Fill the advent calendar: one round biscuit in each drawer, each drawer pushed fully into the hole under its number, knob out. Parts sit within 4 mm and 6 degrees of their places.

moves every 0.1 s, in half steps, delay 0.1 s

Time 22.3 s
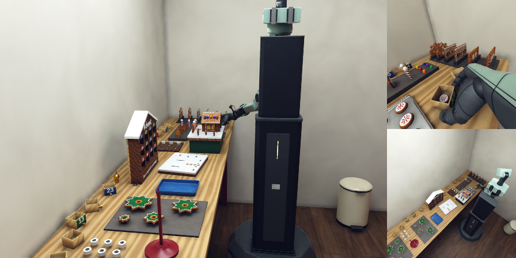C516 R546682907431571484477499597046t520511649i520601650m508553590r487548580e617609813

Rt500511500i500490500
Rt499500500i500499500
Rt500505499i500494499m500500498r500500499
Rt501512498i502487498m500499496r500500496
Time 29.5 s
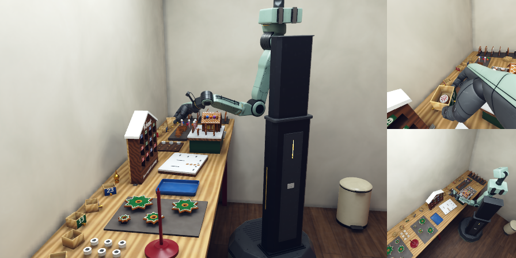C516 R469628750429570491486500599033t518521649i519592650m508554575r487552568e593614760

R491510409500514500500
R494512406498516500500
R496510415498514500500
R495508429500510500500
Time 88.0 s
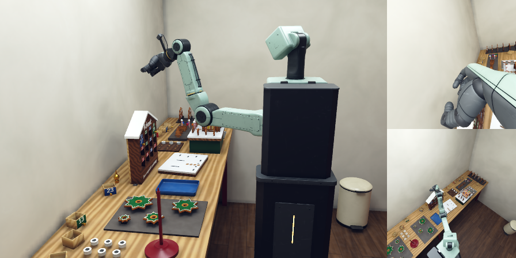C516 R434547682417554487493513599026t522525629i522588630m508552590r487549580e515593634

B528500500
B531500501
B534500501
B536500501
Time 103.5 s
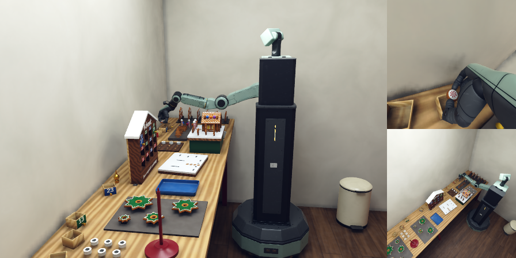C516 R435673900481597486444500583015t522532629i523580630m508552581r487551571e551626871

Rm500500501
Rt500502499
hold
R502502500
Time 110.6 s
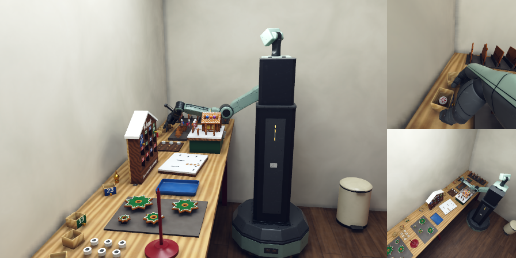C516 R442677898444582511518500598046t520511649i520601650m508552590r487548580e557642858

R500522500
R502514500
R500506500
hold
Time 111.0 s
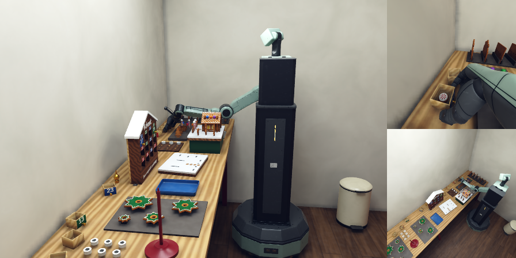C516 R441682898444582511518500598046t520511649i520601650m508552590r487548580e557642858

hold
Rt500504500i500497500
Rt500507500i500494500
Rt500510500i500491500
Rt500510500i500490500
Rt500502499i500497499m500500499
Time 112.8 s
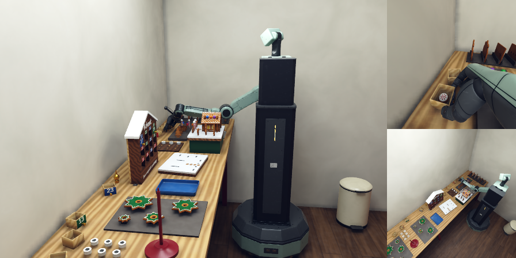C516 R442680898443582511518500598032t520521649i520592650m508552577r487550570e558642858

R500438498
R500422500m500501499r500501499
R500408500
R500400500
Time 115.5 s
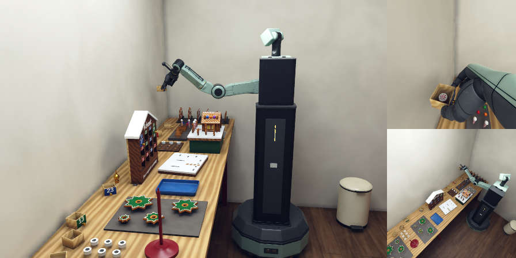C516 R441599898443581511518500598033t521521649i520592650m508554575r487551567e543603858

B481500500
B475500500
B470500500
B466500500
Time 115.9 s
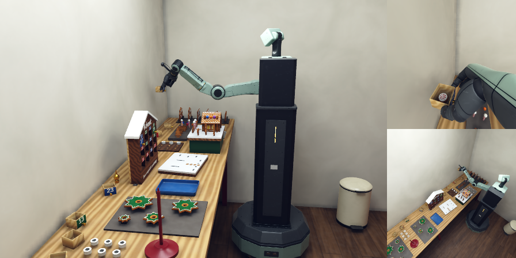C516 R440599888443581511518500598033t521521649i520592650m508554575r487551567e542604850

B462500500
B458500500
Rt501520497 B453500500
B450500500
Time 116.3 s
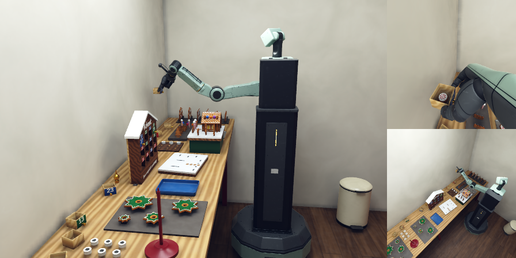C516 R437599870443581511518500598033t521521649i520592650m508554575r487551567e539604833

B447500500
B444500500
B441500500
B439500500
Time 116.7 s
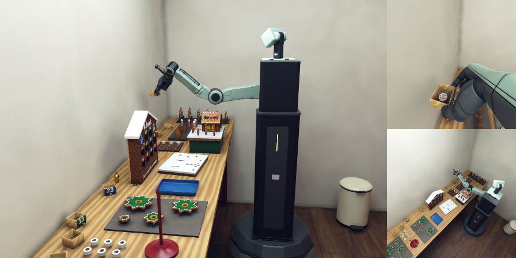C516 R433599846443581511518500598033t521521649i520592650m508554575r487551567e535604810

B438500501
B437500501
B436500500
B436500500
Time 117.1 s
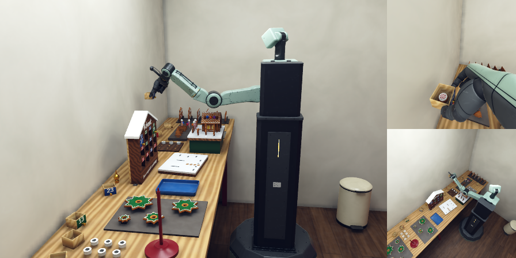C516 R428599818443581511518499598033t521521649i520592650m508554575r487551567e530604782

B436500500
B437500500
Rt500519497 B438500500
B440500500
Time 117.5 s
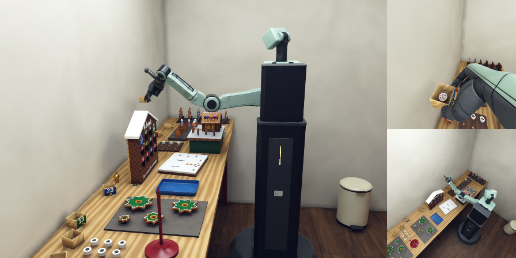C516 R423599790443581511518499598033t521521649i520592650m508554575r487551567e526604754

B442500500
B445500500
B448500500
B451500500
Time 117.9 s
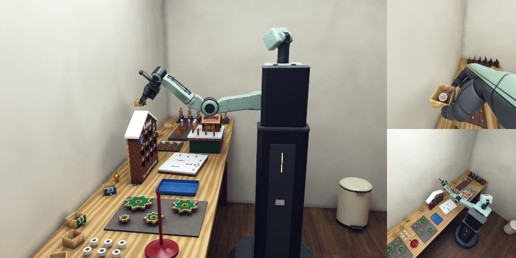C516 R419599764443581511518499598033t520521649i520592650m508554575r487551567e521604728

B454500500
B458500500
B463500500
B468500500
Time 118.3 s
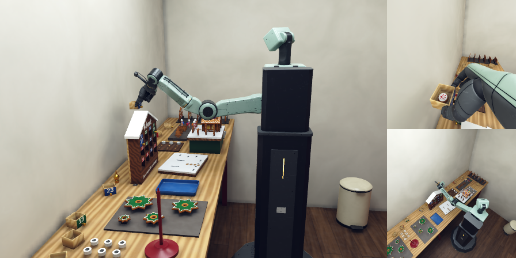C516 R416599744443581511518499598033t520521649i520592650m508554575r487551567e518604707

B473500500
B477500500
B482500500
B488500500
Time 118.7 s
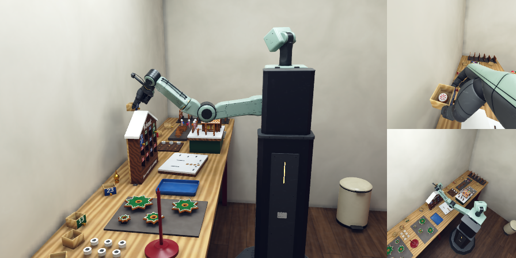C516 R414599733443581511518499598033t520521649i520592650m508554575r487551567e516604695

B493500501
hold
hold
R510502509
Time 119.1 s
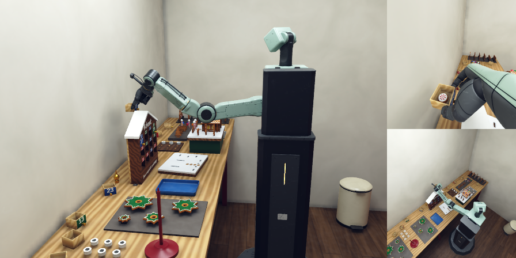C516 R414599730443581511518499598033t520521649i520592650m508554575r487551567e515604691

R521504515
R528506521
R531506526500498500500
R545510536
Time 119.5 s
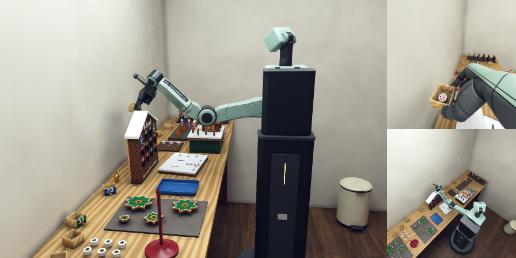C516 R418600734443581511518499598033t520521649i520592650m508554575r487551567e516609693

R559516545500498500500
R570520552
R578524558500498500500
R583526555500496500500
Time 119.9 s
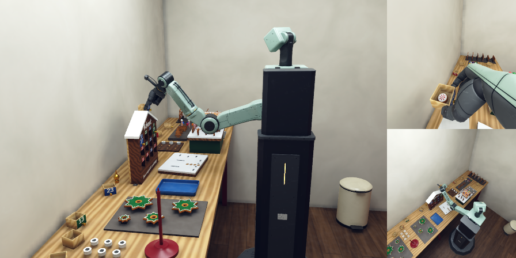C516 R432604744442581510516499599033t520521649i520592650m508554575r487551567e521622699

R584530552
R586534546500498498500
R584538537499496498500
R579542523499496498500
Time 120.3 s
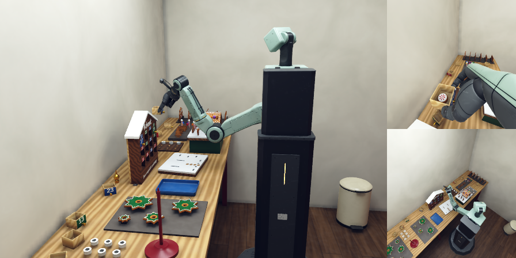C516 R451611755442581508513499599033t520521649i520592650m508554575r487551567e529637707

R572544507500496498500
R557544487500496500500t503519496
R543544469
R527546447500498498500
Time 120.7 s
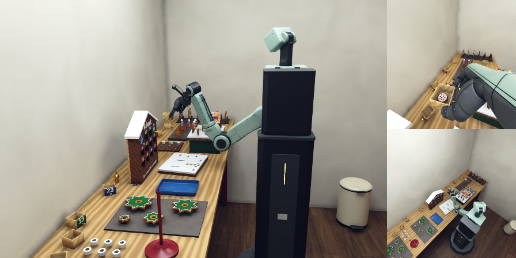C516 R465621755441581506510500599033t520521649i520592650m508554575r487551567e539651710

R513548429500496498500
R503546414
R494542408498498500500
R490540407498496500500
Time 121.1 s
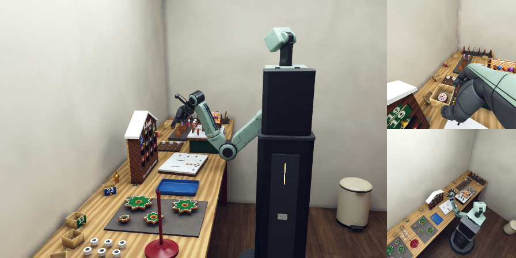C516 R468631738442581505508499600033t521521648i520592650m508554575r487551567e546660700

R489540409t501519497
R487540408500498500500
R487538408500498500500
R488534417
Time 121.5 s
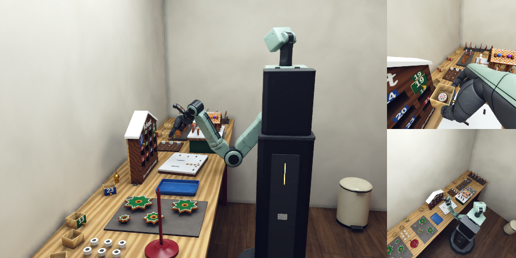C516 R465640718441581504506499600033t521521648i520592650m508554575r487551567e550666687

R489532429498498500500
R486524447498496500500
R484518463
R476508482
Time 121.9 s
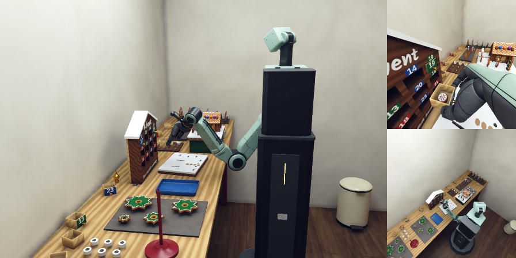C516 R462647703441581503505500600033t521521648i520592650m508554575r487551567e554668679

R467502498
R472500505
R480500505
R491498502t500519497
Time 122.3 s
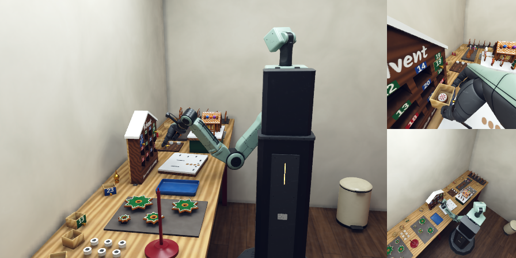C516 R456648702442581503505500600033t521521648i520592650m508554575r487551567e551666678

hold
hold
hold
R504502501498500510500
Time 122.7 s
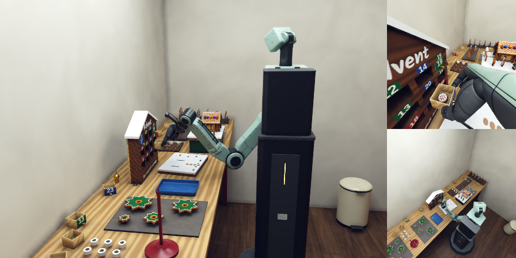C516 R455647703442581502504500600033t520521648i520592650m508554575r487551567e550665678

R508504502495500519500
R510506502495500521500
R510506502495500519500
R506504501497500514500
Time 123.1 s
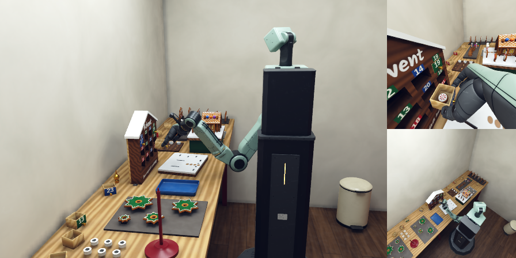C516 R456648703432573500504504600033t520521648i520592650m508554575r487551567e556669679

R502502500499500504500
R496496499502500490500
R492494498505500481500
R490492498505500479500
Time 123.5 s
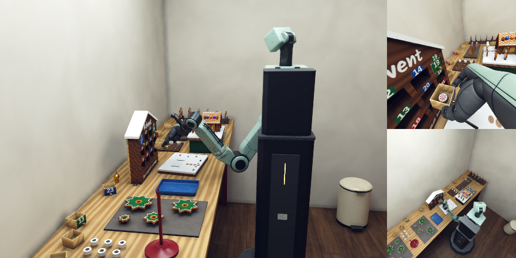C516 R456648703432574500504504600033t520521648i520592650m508554575r487551567e557671680

R492492498505500481500
R496494499503500486500
hold
hold
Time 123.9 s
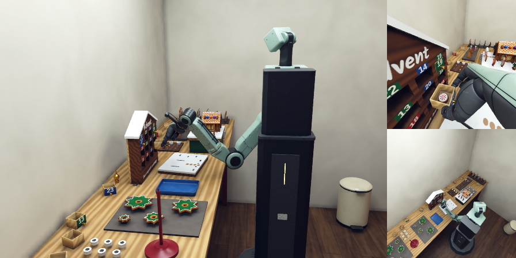C516 R455647703442581502504500600033t520521648i520592650m508554575r487551567e550665678

hold
R491504502501500506500
R484510506499502512500
R484512506499502514500
R489508503500500516500
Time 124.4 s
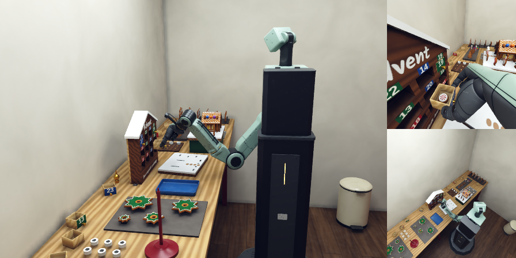C516 R453648703439579503505501600033t520521648i520592650m508554575r487551567e551666679

R493504502
R493502502501500504500
R493504502
R495504503
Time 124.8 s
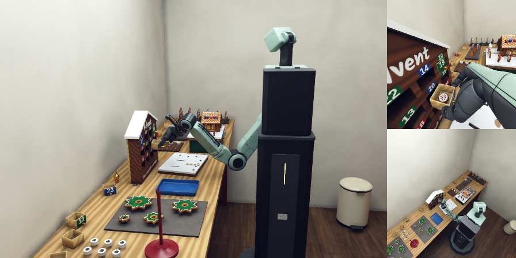C516 R451649704433574503505501600033t520521648i520592650m508554575r487551567e554668679

R495502505
R493498504499500496500
R487494503498502489500
R482492500499506485500
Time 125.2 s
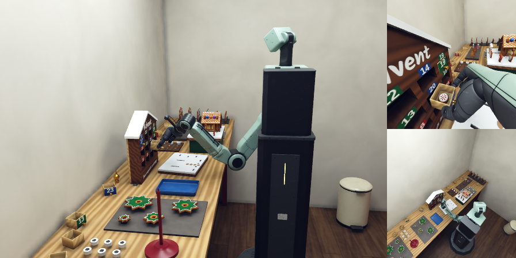C516 R449650705434575503505501600033t519521648i520592650m508554575r487551567e553667680

R476494496499510487500
R474494496500514492500t503520497
R474496496499514496500
R478496499500510498500
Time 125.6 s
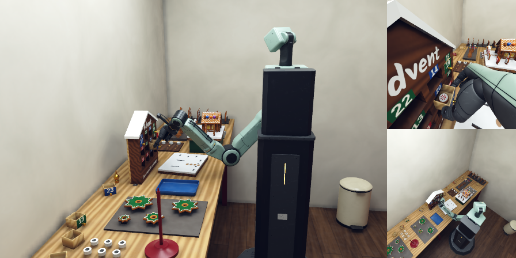C516 R445649704441580507512501599033t519521649i520592650m508554575r487551567e544660678

R488498499
hold
R500498500
hold
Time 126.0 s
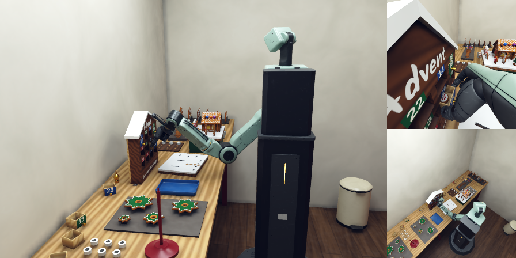C516 R442649704442581510517500599033t520521649i520592650m508554575r487551567e541656677

Rt501515498i501486498
Rt500505500i500495500
Rt500499500i500501500
hold
hold
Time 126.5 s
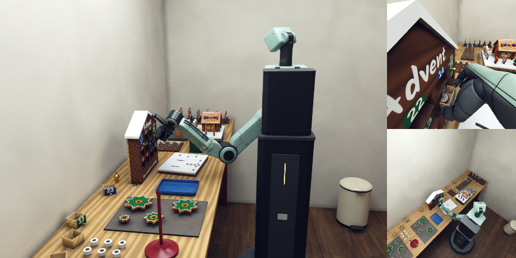C516 R441648704442581510517500599036t520519649i520593650m508554575r487551567e541656677

Rt500499500i500501500
Rt500497500i500503500
Rt500494500i500505500m500499504r500499503
Rt500496500m500498508r500497507
Ri500502500m500499510r500498509
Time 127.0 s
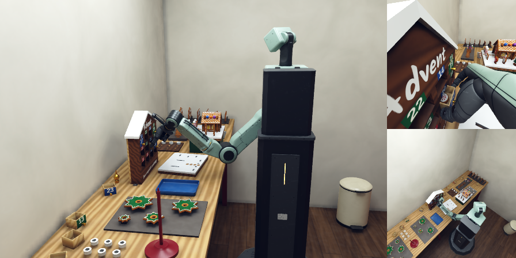C516 R441648704442581510517500599040t520516649i520596650m508554576r487551568e541656677

R502500500m500499508r500498507
R511500498m500500506r500500505
R522500495498500500500t499500500r500500503
R529494493492492500500r500500502
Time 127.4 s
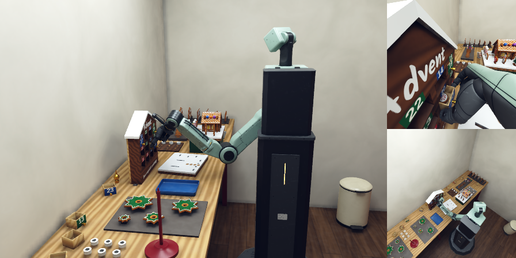C516 R442648704442581510517500599043t520513649i520598650m508552587r487548577e542657677

R530492489486484499500m500500501
R517494480488488499500
R501498471
R487500470
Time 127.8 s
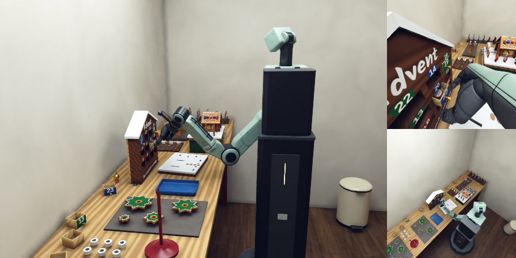C516 R448647701442581499509508599043t519513649i520598650m508552589r487548579e544660678

R481500477
R478498488
R478498499
R477500501
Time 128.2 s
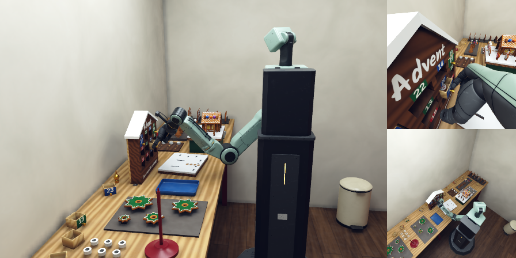C516 R444647696442581499509508599043t519513649i520598650m508552589r487548579e542657676

R477500501
R483498502
R489500503
R493500502
